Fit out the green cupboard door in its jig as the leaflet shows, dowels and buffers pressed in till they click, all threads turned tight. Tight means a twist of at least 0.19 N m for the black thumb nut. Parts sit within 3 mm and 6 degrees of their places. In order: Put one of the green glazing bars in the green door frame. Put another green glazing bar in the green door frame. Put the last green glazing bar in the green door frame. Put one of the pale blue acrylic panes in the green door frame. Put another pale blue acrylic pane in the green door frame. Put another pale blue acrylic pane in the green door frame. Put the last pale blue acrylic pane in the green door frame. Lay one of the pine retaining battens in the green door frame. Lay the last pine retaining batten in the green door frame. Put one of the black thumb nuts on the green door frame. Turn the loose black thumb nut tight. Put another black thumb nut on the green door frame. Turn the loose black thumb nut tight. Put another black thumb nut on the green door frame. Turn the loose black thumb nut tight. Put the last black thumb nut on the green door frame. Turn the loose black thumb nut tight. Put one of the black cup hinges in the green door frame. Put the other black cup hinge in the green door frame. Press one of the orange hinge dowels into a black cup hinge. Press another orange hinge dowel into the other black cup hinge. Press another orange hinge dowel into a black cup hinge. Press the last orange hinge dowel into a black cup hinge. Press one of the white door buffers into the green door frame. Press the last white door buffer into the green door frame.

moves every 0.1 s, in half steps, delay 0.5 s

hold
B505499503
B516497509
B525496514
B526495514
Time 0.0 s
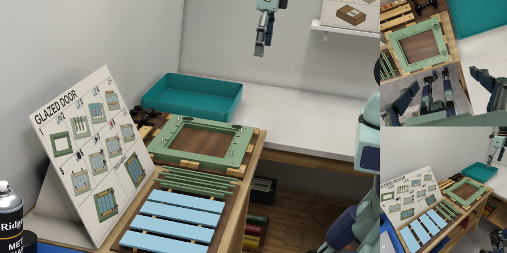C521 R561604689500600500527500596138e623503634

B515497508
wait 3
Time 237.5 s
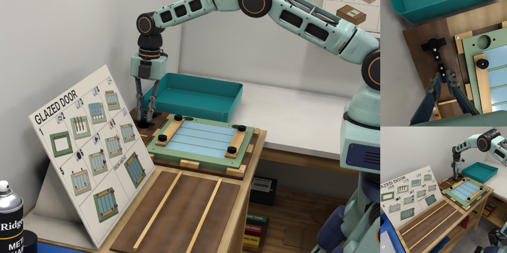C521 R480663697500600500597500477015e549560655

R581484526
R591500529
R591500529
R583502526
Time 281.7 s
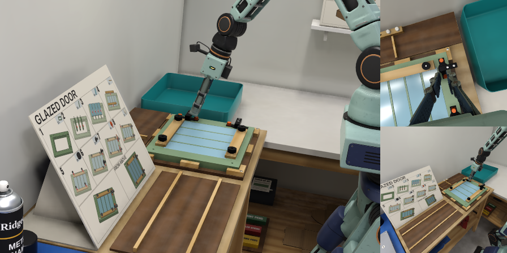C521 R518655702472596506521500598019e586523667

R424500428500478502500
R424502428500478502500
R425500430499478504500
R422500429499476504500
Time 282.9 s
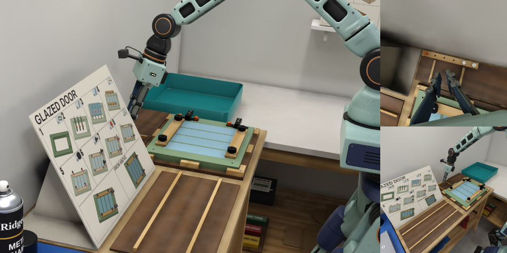C521 R468653656470595490471500596016e562536653

R491522491
R498508500
R500502502
hold
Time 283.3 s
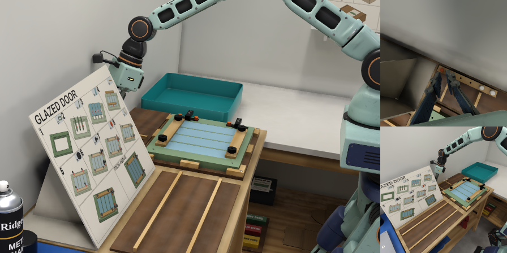C521 R453654642470594485457501590016e553547649

R500502500
hold
hold
hold
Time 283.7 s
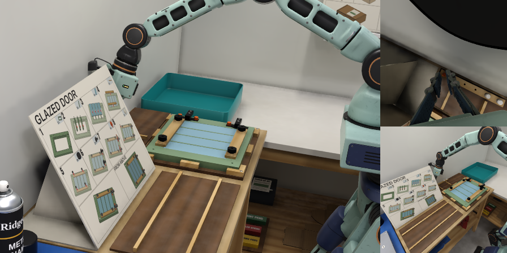C521 R451658640470594485455500589016e550552648

hold
R498510500
R498520500
R498524500
R498518500
R500510500
R500504500
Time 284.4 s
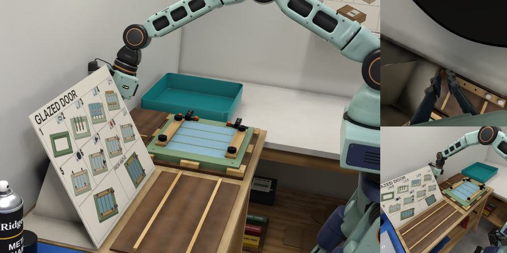C521 R451659640470594485455500589016e551552648

hold
R500500500500500500490
hold
hold
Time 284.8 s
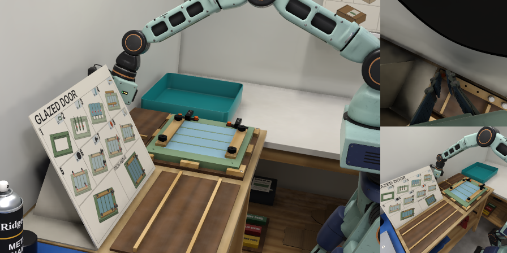C521 R451663640470594485455500589016e549554648

hold
hold
hold
hold
hold
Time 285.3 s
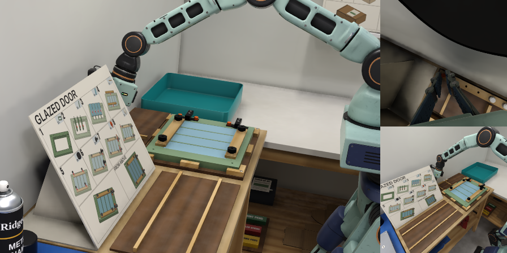C521 R451663640470594485455500589012e549555648

R500478500
R505456503
R529440516500508500500
R555440528500514500500
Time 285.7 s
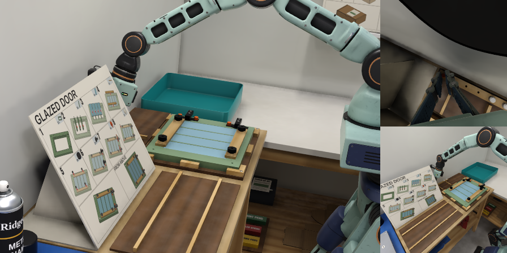C521 R451663640470594485455500589011e549555648

R579460539500520500500
R594488546500524498500
R598500548500524498500
R598500548500524498500
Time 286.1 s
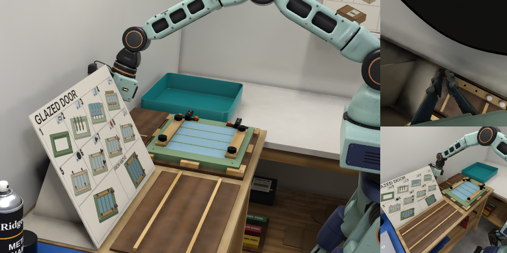C521 R451659641469594485455500589011e551552648

R599500550500526498500
R599502550500524498500
R598502548500524498500
R598500548500526498500
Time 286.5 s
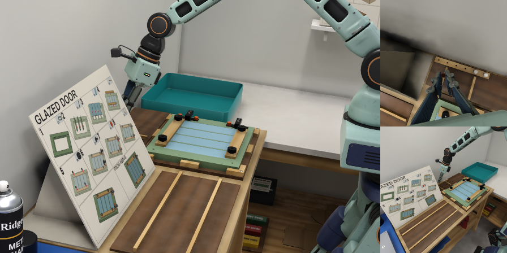C521 R467650649467594490469499595011e563534650

R596500548500526498500
R599500550500524498500
R599500550500524498500
R599500550500526498500
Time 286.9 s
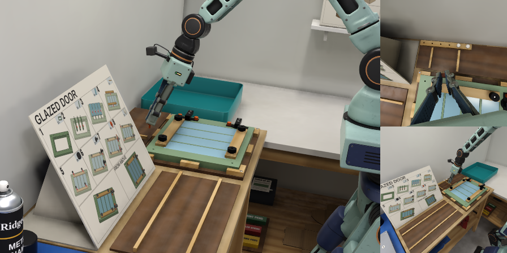C521 R489650660465594496488500599011e575523651

R598502548500526498500
R598502548500524498500
R599500550500526498500
R599500550500526498500
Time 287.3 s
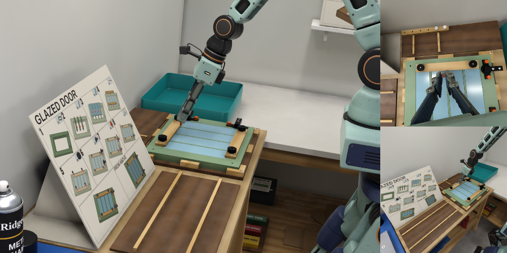C521 R511650670465594502507500600011e588515653

R594502548500524498500
R585506544500522500500
R563518531500516500500
R537530517500508498500
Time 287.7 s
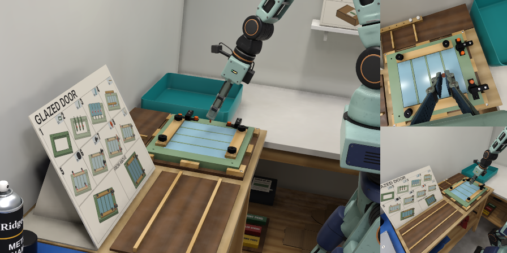C521 R533650681467594509526500597011e599511654

R515524508500504498500
R505510503
R500502500
hold
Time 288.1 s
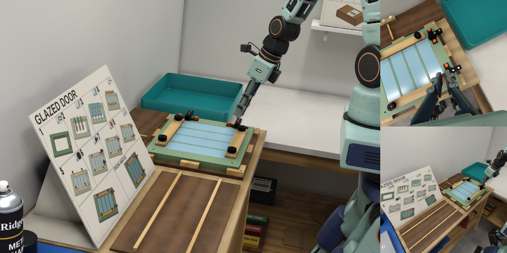C521 R553651692469594515544501590011e611508657

R498502500
hold
hold
hold
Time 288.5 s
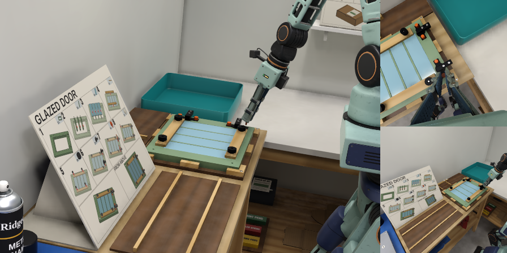C521 R558655694470594516547501588011e612510662

hold
R500508498
R500516498
R500520498
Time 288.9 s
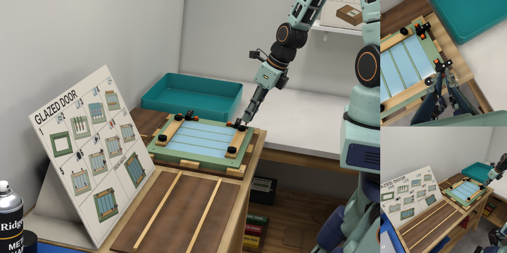C521 R558655694470594516547500588011e611510662

R502518500
hold
hold
hold
R502516498
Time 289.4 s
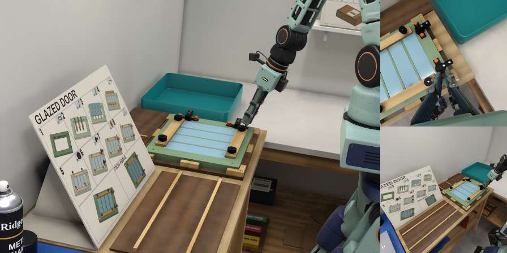C521 R558658694470594516547500588011e610511664

R502522498
R504522497
R504526497
R504532497
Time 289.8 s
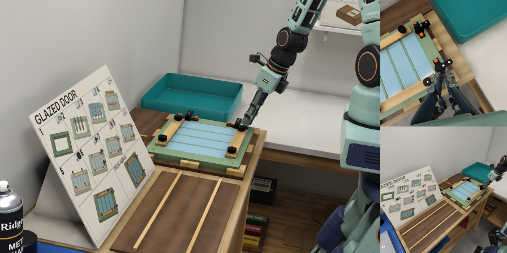C521 R558658694469594516547500588011e610512665

R504536497
hold
R498502502500500500500
hold
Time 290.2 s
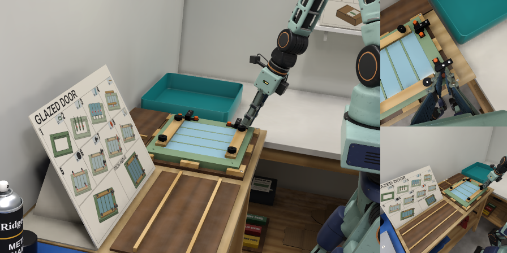C521 R558659694468593517547500588011e610512667

hold
hold
hold
R500500500
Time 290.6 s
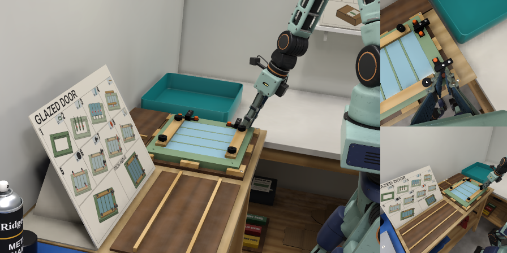C521 R558660694468593517547500588011e610513668

hold
hold
hold
R500500500500500500510
R500500500500500500508
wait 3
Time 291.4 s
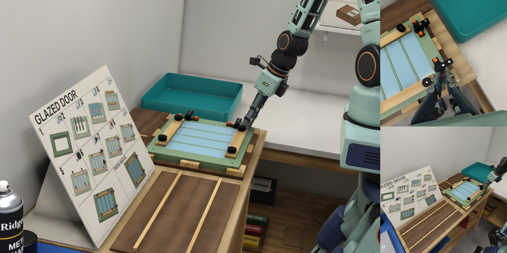C521 R558660694468593517547500588011e610513668

hold
R496480501
R488460502500500500504
R453464497500496500500
R414482491500492498500
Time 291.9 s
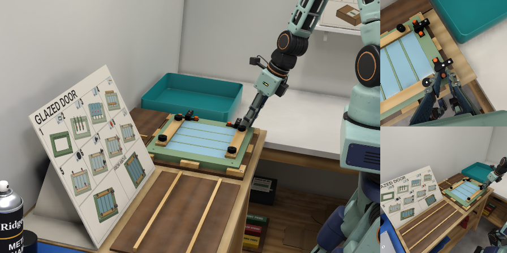C521 R558660694468593517547500588019e610513668

R393494490499492496500
R391498488499492496500
R391500488500492498500
R391500488500492498500
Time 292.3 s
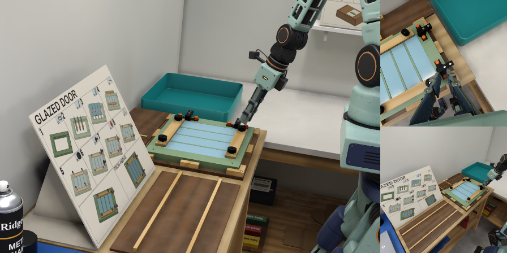C521 R556655694468593517547500588022e611511663

R389500486500492498500
R391500486498492498500
R391500488498490500500
R391500490500490500500
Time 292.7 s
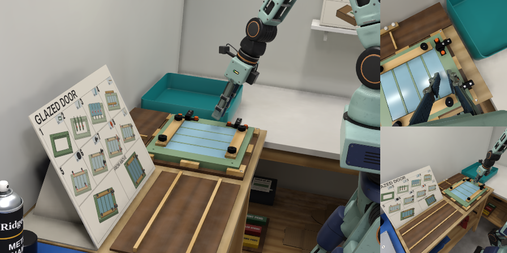C521 R533653691470594514541500591023e596513656

R391500488500492498500
R391500488500492498500
R391500488500492500500
R393500488500492500500
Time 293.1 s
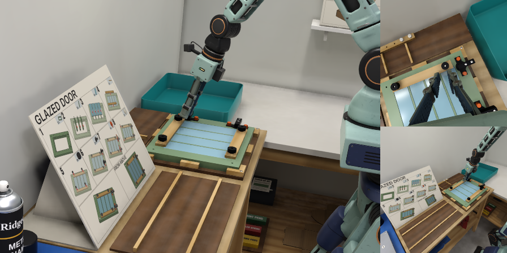C521 R509654689471595510535500594023e580520652

R395502490500492500500
R403506490500492500500
R432518492
R461528496500498502500
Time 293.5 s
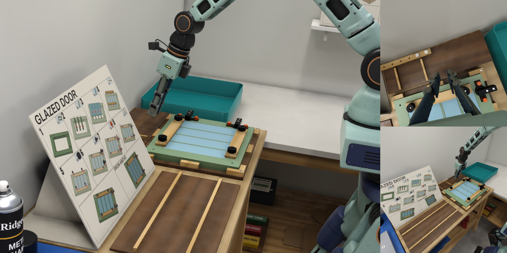C521 R484654686473596508529500596023e567530651

R484522500
R496510501
R500502502
hold
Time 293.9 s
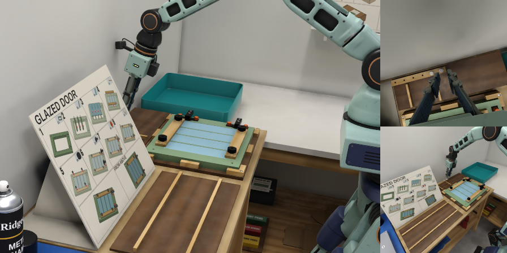C521 R463655684474596506523500597023e555545650

hold
R500500500
hold
hold
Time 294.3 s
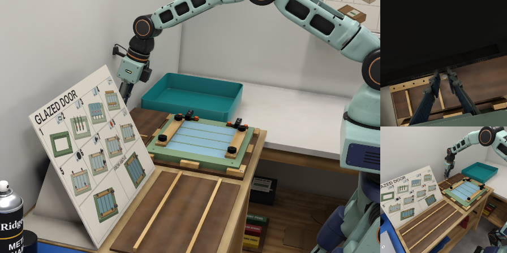C521 R460659684474596506523500597023e551552651

hold
R500510498
R500520498
R500524498
R500518500
R500510500
hold
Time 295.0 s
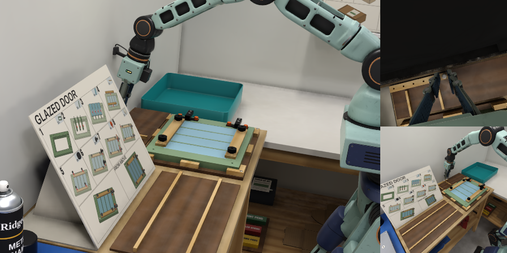C521 R460659684473596506523500597023e551551651

hold
R500500500500500500486
hold
hold
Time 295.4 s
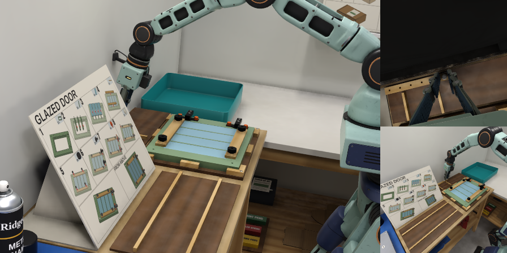C521 R460664684474596506523500597023e550554651

hold
hold
hold
R500500500500500500495
hold
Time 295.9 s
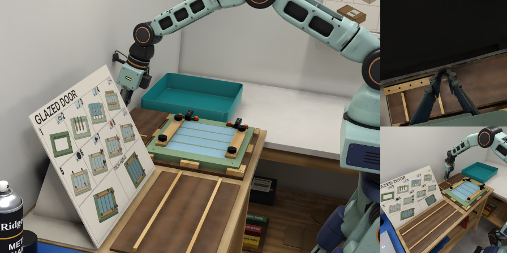C521 R460664684474596506523500597016e550554651

hold
hold
hold
R500480500
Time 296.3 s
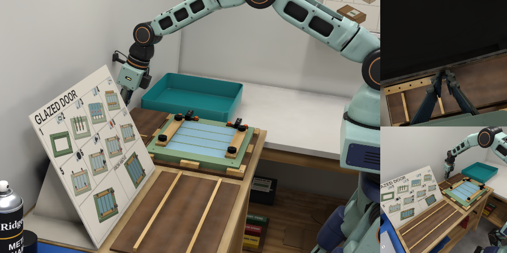C521 R460664684474596506523500597014e550554651

R501460496
R513442480
R528440459
R541460437
R553486419
R558500414
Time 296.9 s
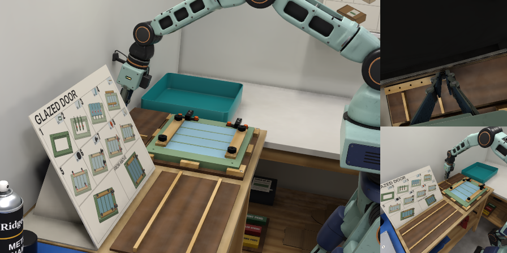C521 R460663684473596506523500597013e551553651

R556500415
R556500415
R556502413
R554504419
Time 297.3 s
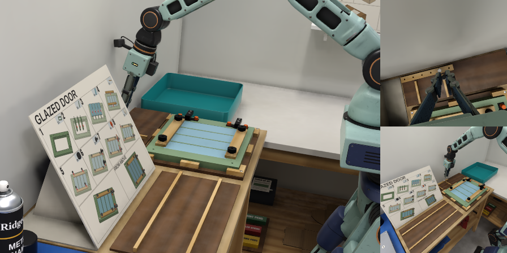C521 R465651675473596506523500597013e557540645

R546508430
R531520453
R516532475
R504526489
